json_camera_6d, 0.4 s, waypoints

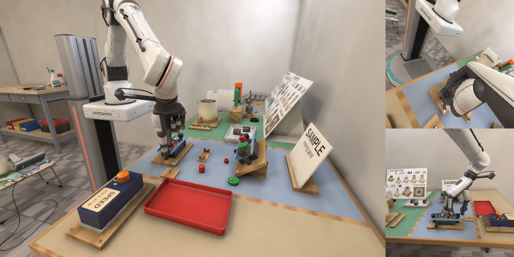R -99 60 632, 2 94 34, -9 -34 94, 27, tips 22 42 176, 33 90 177, 8 91 178, -14 59 82, -31 58 74. Base. Camera 340, -3 -94 -34
{"arm": {"position": [-0.099, 0.060, 0.632], "rotation": [-0.996, 0.053, -0.078, -0.091, -0.340, 0.936], "gripper": 0.027, "thumb": [0.022, 0.042, 0.176], "index": [0.033, 0.090, 0.177], "middle": [0.008, 0.091, 0.178], "ring": [-0.014, 0.059, 0.082], "little": [-0.031, 0.058, 0.074]}, "base": [0.000, 0.000, 0.000]}

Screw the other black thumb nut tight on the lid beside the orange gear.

{"arm": {"position": [-0.099, 0.060, 0.630], "rotation": [-0.958, 0.119, -0.263, -0.287, -0.322, 0.902], "gripper": 0.029, "thumb": [0.021, 0.042, 0.176], "index": [0.034, 0.092, 0.178], "middle": [0.008, 0.092, 0.178], "ring": [-0.014, 0.057, 0.092], "little": [-0.030, 0.056, 0.081]}, "base": [0.000, 0.000, 0.000]}
